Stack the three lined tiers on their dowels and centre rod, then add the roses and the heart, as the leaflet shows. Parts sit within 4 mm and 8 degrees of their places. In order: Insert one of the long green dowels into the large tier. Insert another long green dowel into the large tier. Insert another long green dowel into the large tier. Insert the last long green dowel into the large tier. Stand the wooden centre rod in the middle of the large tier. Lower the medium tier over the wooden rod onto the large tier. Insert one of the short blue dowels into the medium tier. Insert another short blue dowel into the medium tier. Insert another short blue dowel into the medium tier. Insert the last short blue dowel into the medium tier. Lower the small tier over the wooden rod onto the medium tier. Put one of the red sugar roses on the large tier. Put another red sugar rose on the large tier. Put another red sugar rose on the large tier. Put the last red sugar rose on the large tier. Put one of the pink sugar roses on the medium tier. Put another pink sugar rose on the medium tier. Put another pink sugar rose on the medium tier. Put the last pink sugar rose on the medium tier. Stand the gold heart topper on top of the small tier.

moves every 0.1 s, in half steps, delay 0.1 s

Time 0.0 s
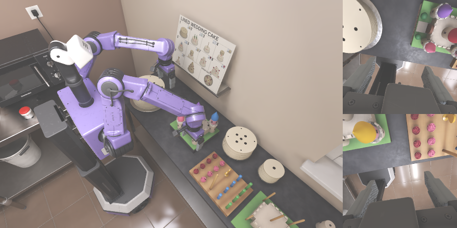C552 R523705365500600500562500422094e448613372 L492680446500600500562500422094e408623453

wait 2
R500502500e506492502 L500502500e500490500
Re511482504 Le502480501
Re518470504 Le502468501
Re520464504 Le503462503
Re522460503 Le503458503
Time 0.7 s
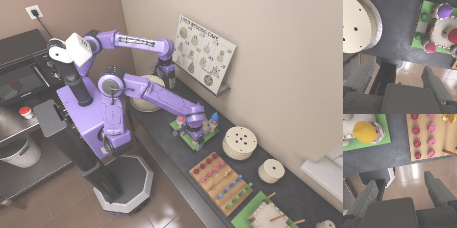C552 R523705365500600500562500422094e450610373 L492680446500600500562500422094e408620453

Re524460504 Le503458503
Re524462504 Le504460501
R500498500e520468504 L500498500e504466501
Re516476503 Le504474501
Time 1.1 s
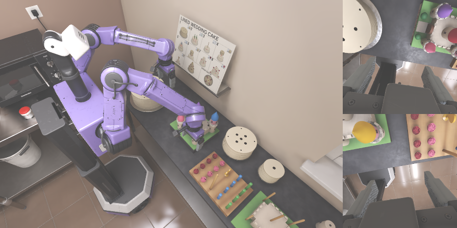C552 R523705365500600500562500422094e454604373 L492680446500600500562500422094e409613453

hold
hold
hold
hold
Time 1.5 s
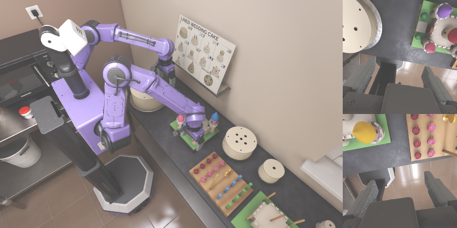C552 R523705365500600500562500422094e456600374 L492680446500600500562500422094e409610453

hold
R495502503501500503500
R487508508501496509500
R476516517503492516500e520496483
R462524528503488524500e530496472
R448530538504482533500e540498460
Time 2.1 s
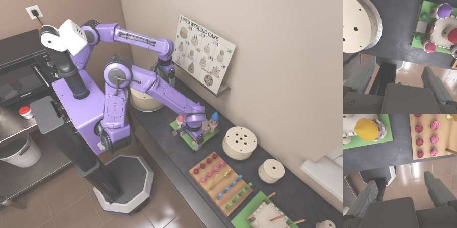C552 R521706366496600501564503423094e457600373 L492680446500600500562500422094e409610453

R435532544506478542500e551502453
R426528548506472546500e560506444
R418518551507468551500e568510433
R416508551507462551500e573516425
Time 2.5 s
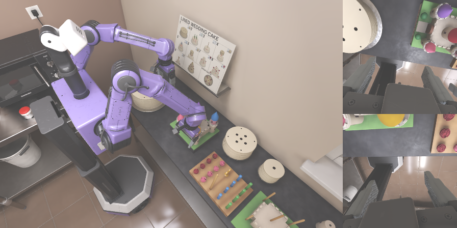C552 R511711373474597501570520431094e465600366 L492680446500600500562500422094e409610453

R422496546507456549500e579526418
R432484541509452545500e581536411
R449472536509448537500e579546404
R468462528512448527500e577558399
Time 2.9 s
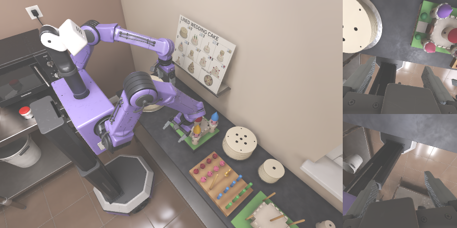C552 R498711381448585495575543451094e478604352 L492680446500600500562500422094e409610453

R493456521514448515500e572568395
R518450514516454503500e566580393
R542450505516460490500e557590394
R566448498517468480500e546598397
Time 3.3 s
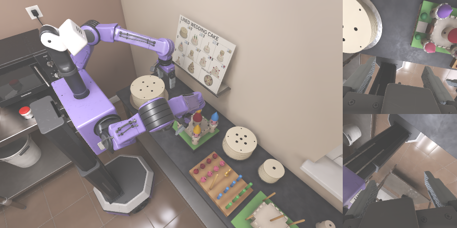C552 R495704386441579483581555479094e490615335 L492680446500600500562500422094e409610453

R586448488520480471500e534602402
R602448478520490462500e524606407
R612450465520502458500e513606414
R616452451518514457500e504606422
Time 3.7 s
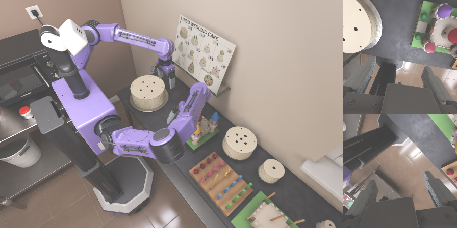C552 R508695384457589485590543497094e497632318 L492680446500600500562500422094e409610453

R617456437518524457500e494602429
R611460422515530461500e487596437
R602466413512534464500e482590446
R588474409508536469500e481580456
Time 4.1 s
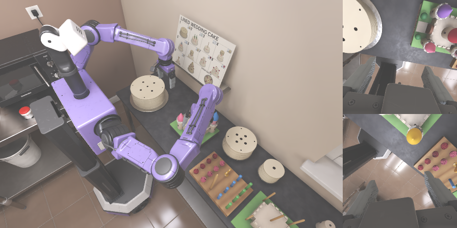C552 R528687375480598499597520490094e497650305 L492680446500600500562500422094e409610453

R575480411507534473500
R560488416505532478500
R544492430503526484500
R530496447502520488500
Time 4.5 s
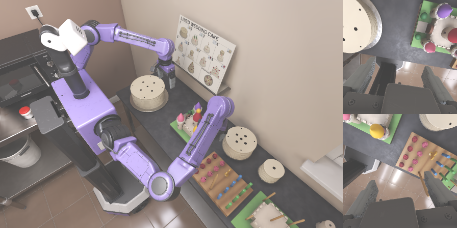C552 R543683359497600507595505470094e493662298 L492680446500600500562500422094e409610453

R517496468501512492500
hold
hold
R499500502
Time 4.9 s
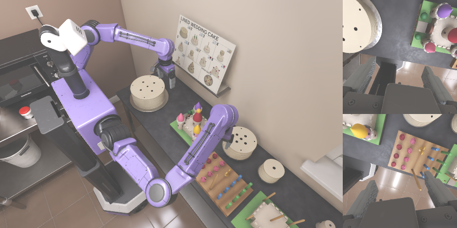C552 R547683351504600508592500461094e491667296 L492680446500600500562500422094e409610453

hold
hold
R514504490500508500500 L484498516e486494518
R529512476500516500480 L468496536e469486538
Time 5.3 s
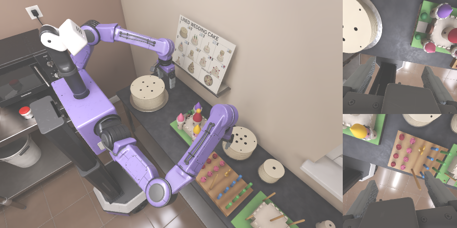C552 R547683352504600508592500461094e491667296 L492680446500600500562500422094e409610453

R551536447499530502500 L439494573501500498500e441474559
R562560423500540500468e489524490 L420496605e420466567
R573582404500548500500 L411500633503500497500e410470572
R575594396500548500481 L415506647506500496500e412480571
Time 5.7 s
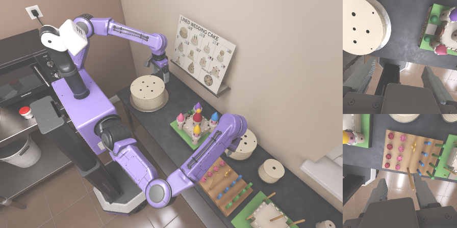C552 R556689342504600507584501445054e491669295 L482679458501600500562499422094e401606461

R569604390500546500500 L426510657507500492500e417492570
R557610388498544499500 L437512665509500490500e426500567
R537616386499542497500 L443512664509500490500e433508565
R518618384499540497500 L447514657509500492500
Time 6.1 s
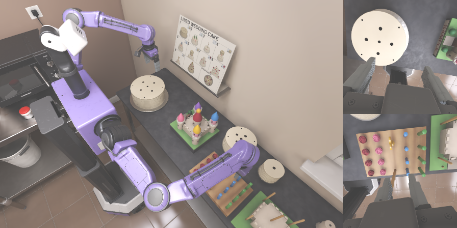C552 R567707324505600506566501425035e488674293 L469681485507600504562499422094e386604474

R503622387499536497500 L457510629508500494500
R495618398500530500500 L468506593506500494500
R495600425500522500500 L483502551
R496576455
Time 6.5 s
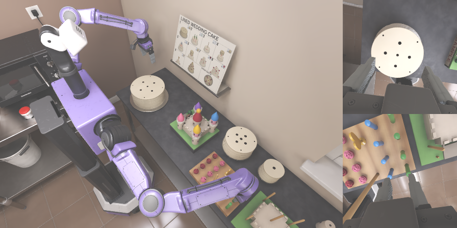C552 R568727306507600505549501413035e483684291 L462682506511599508562499421094e378606482

R498544480499506497500
R498520493
L499500502
hold
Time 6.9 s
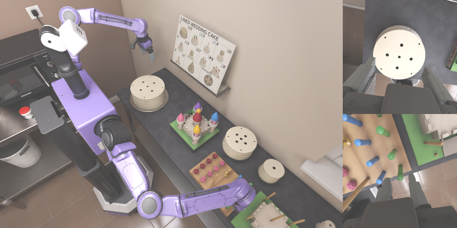C552 R568735301508600504546501411035e480687290 L462682507511599508562500422094e377606483

hold
R500512500
R500524500 L500500500
R501536498
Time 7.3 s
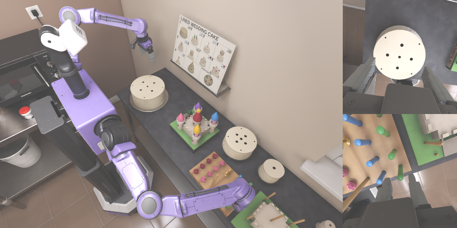C552 R567736301508600504545500411035e480687290 L462682507511599509562500422094e377606483

R501534498
R500524500
hold
hold
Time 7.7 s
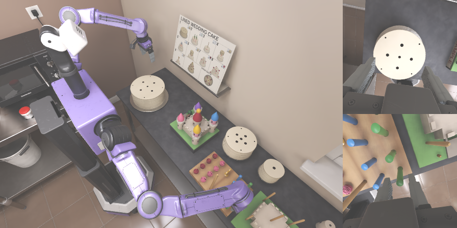C552 R568741301508600504546500411035e480688291 L462682507511599509562500422094e377606483

R500500500500500500486
hold
hold
hold
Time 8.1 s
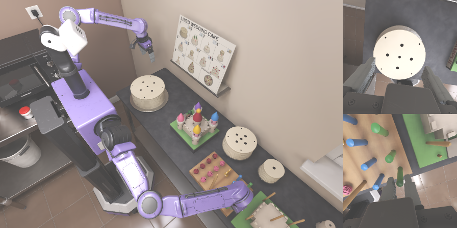C552 R568741301508600504546500411021e480688291 L462682507511599509562500422094e377606483

R500500500500500500480
hold
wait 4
R500484500e499504502
R499464502
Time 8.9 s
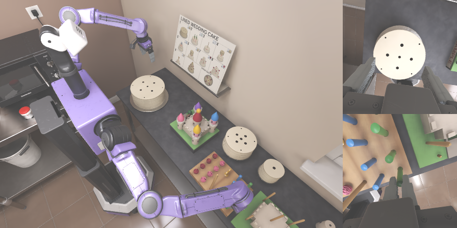C552 R568741301508600504546500411012e480688291 L462682507511599509562500422094e377606483

R498430508
R496404518
R493388542
R488388570499498502500
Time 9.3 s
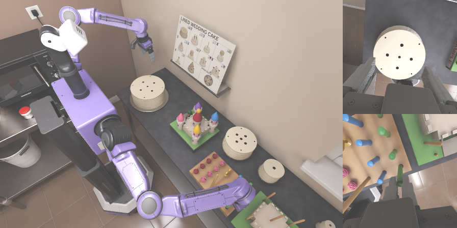C552 R567732302508600504545500411012e480687290 L462682507511599509562500422094e377606483

R484398596499496502500
R478410613499494502500
R477424625
R474432632500494500500
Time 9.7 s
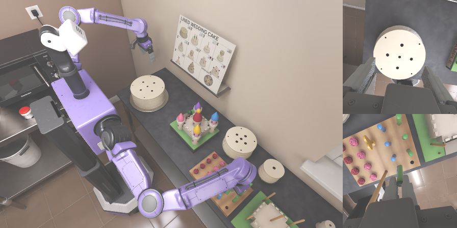C552 R565714316508600504547500412012e483680290 L462682507511599509562500422094e377606483

R471438636
R471440636502494501500
R469440635502494501500
R470438633502494501500
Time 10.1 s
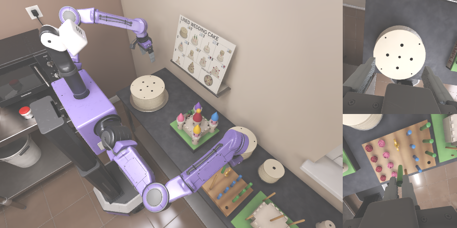C552 R560703338508600503549499413012e488672293 L462682507511599509562500422094e377606483

R466434632502494501500
R464432631
R460432630502496501500
R458434629502496501500
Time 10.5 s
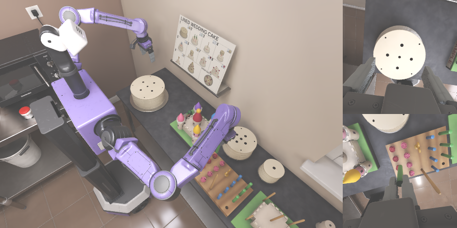C552 R555692361507600504552500415012e495661300 L462682507511599509562500422094e377606483

R453438628500494500500
R447442626
R440452628502496501500
R432464627
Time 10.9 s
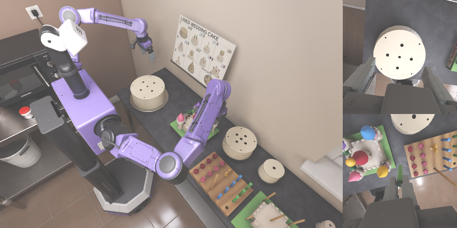C552 R547681382507600504555499416012e501648311 L462682507511599509562500422094e377606483

R424482625502498501500
R417498620
R414518617502496501500e510462573
R411534614e512472575
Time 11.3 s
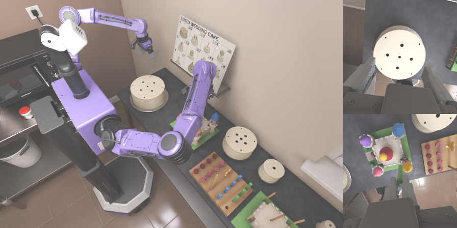C552 R535677404507600504555499417012e503636323 L462682507511599509562500422094e377606483

R410546610502496501500e513482578
R411552608e510482585
R415556609502494501500e508486593
R416560610502492501500e506490601
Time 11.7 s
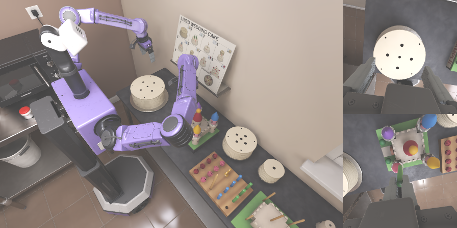C552 R520683422507600504557499418012e504632337 L462682507511599509562500422094e377606483

R420560613502490501500e501498608
R425560615502490501500e497504613
R433554611502488501500e494512611
R444546604502488501500e490516604
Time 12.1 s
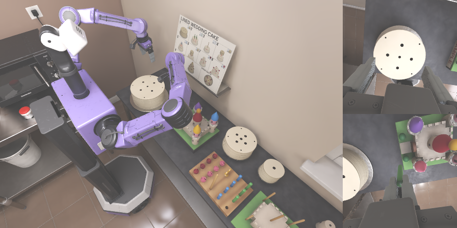C552 R506693441507600504561499421012e505631355 L462682507511599509562500422094e377606483

R456536585503488499500
R469526564
R484514537503494499500
hold
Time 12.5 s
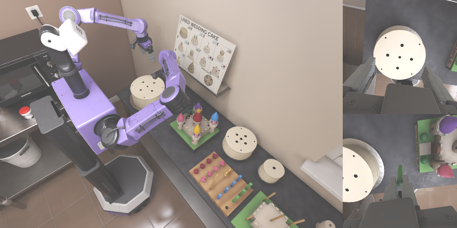C552 R497700457507600505566499425012e502633371 L462682508511599509562500422094e377606483

hold
hold
hold
B500500501
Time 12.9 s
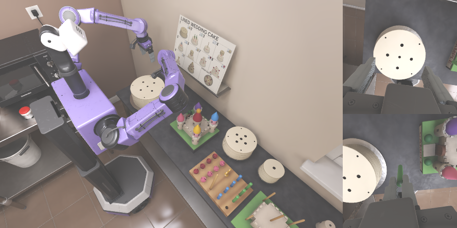C552 R496701459506600506567500426012e502633373 L462682507511599509562500422094e377606483

B499500509
B498500525
R497500501 L497500501 B498500544
L493500502500498500500 B497500559
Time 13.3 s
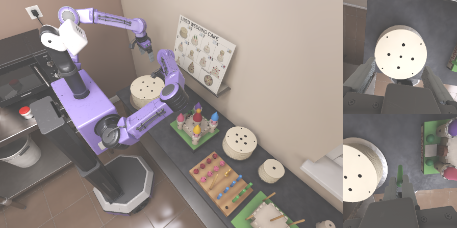C552 R495701461506600506569500427012e502633376 L459682509511599509564500423094e374606483

R494500506 B496500568
L495500503 B495500571
R498498499 B496500567
B497500558
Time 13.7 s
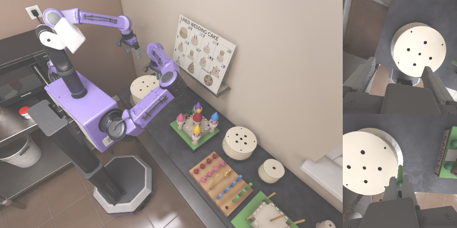C552 R478701478505600507581500441012e501633395 L434683519509599511577500436094e356606477

B497500544
L504500499 B498500526
R503500499 L504500499
R505500497
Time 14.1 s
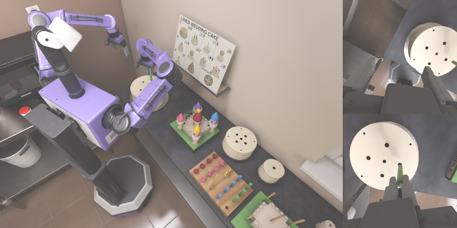C552 R464701488504600507588500452012e498633409 L415682522508599512585500447094e343606471

hold
L503500499
L500500500
hold
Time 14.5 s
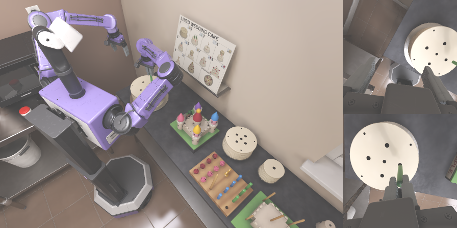C552 R465701488504600508588500452012e498633409 L416682522507599512585500447094e344606471

hold
hold
R500506500
R497514501
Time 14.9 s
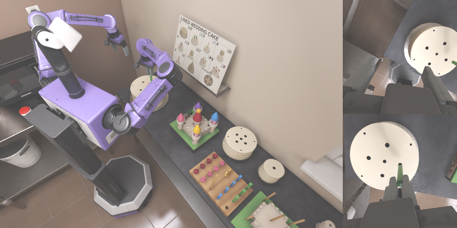C552 R464701488504600508588500452012e498633409 L416682522507599512585500447094e344606471

R496524501500498500500
R496530501
R497524501
hold
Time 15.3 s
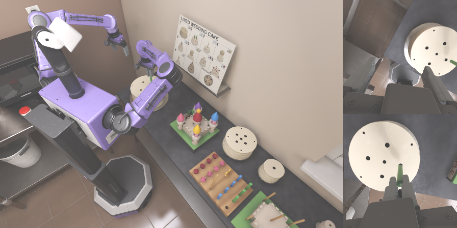C552 R464704488504600508588500453012e498634410 L416682522507599512585500447094e344606471

hold
hold
R497510495503500499500
R497522491
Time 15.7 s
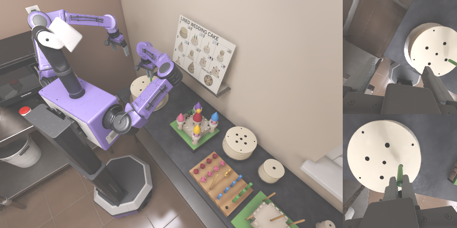C552 R464706488504600508588500453012e498635410 L416682522507599512585500447094e344606471

R497532489
R499532491e508514501
R499534496e510520503
R498540499
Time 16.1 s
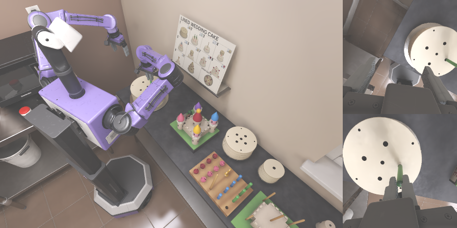C552 R463711486505600509588500453012e499636410 L416682522507599512585500447094e344606471

R498560499
R500584500500500500500
R500594500e505542518
R500592500e505544518
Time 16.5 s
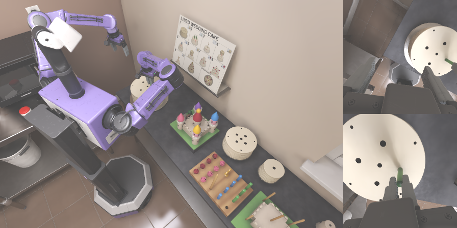C552 R463722486505600509588500453012e500640412 L416682522507599512585500447094e344606471

R501580498e503542518
R500562500e502532513
R500536500
R500516500
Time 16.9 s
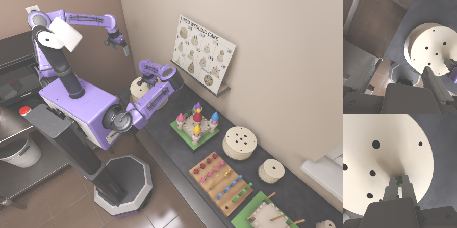C552 R463735486505600509588500453012e500647415 L416682522507599512585500447094e344606471

hold
hold
hold
R500500500500500500513
hold
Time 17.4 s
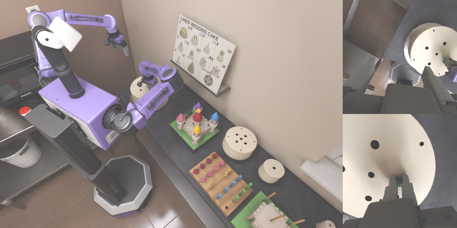C552 R463736486505599509588500453012e500648415 L416682522507599512585500447094e344606471

hold
hold
hold
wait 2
R504482495 L482500511
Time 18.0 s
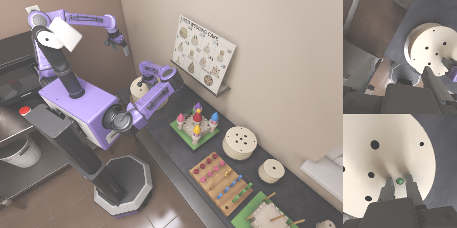C552 R463736486505599509588500453025e500648415 L416682522507599512585500447094e344606471

R514466490500500500503 L460500525
R544444468 L421498550
R572434445500500500503e550468417 L395498565e431520513
R602430424e564474386 L398498564e432522514
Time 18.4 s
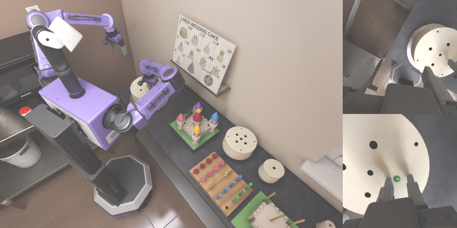C552 R466732485504599509588500453028e502645412 L410682526507599512585500447094e340606472

R619432412500500500503e564482372 L421498548
R629438405e559492361 L458498526
R634442402498498499500e549502360
R632446402e538514361 L497500501
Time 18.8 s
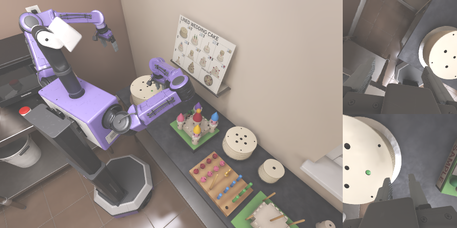C552 R484720471505599510588501453034e513642391 L395682535508599512585499447094e330610474

R632446402e526520366
R632448404e518528373
R634448404e509534381
R634450402e503540394
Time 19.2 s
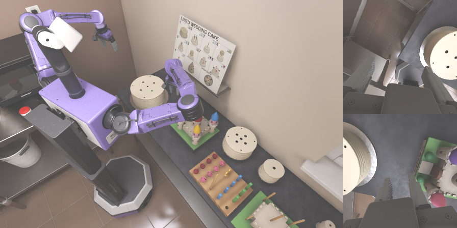C552 R507711455504599510589501454034e519645368 L395682535507599512585500447094e330610474

R635452400e497544405 L500500500
R632456397
R629460392498498499500
R622470382
